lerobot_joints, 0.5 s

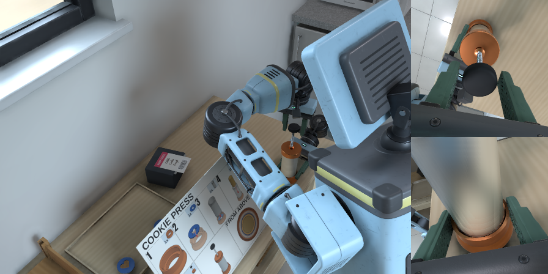R joints 67 25 -63 75 -61 71 -88, 448 -8 27, -36 85 -39, 92 40 1, 64. L joints 123 12 -92 93 -77 90 29, 448 -5 232, 0 0 -100, 78 62 0, 48. Torso joints 459. Base. Camera -350 642 1130, 68 -28 -68, -43 -90 -5
{"right_j1.pos": 66.9, "right_j2.pos": 25.4, "right_j3.pos": -63.0, "right_j4.pos": 75.3, "right_j5.pos": -60.8, "right_j6.pos": 70.6, "right_j7.pos": -87.6, "right_grip.pos": 58, "left_j1.pos": 123.5, "left_j2.pos": 12.2, "left_j3.pos": -92.3, "left_j4.pos": 93.1, "left_j5.pos": -76.9, "left_j6.pos": 89.8, "left_j7.pos": 29.0, "left_grip.pos": 43, "t1.pos": 459.4, "forward.pos": 0.0, "left.pos": 0.0, "turn_left.pos": 0.0}

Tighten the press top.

{"right_j1.pos": 67.0, "right_j2.pos": 25.4, "right_j3.pos": -63.1, "right_j4.pos": 75.3, "right_j5.pos": -60.9, "right_j6.pos": 70.6, "right_j7.pos": -87.4, "right_grip.pos": 50, "left_j1.pos": 123.6, "left_j2.pos": 12.2, "left_j3.pos": -92.3, "left_j4.pos": 93.1, "left_j5.pos": -76.8, "left_j6.pos": 89.9, "left_j7.pos": 30.7, "left_grip.pos": 10, "t1.pos": 459.4, "forward.pos": -0.1, "left.pos": 0.0, "turn_left.pos": 0.0}
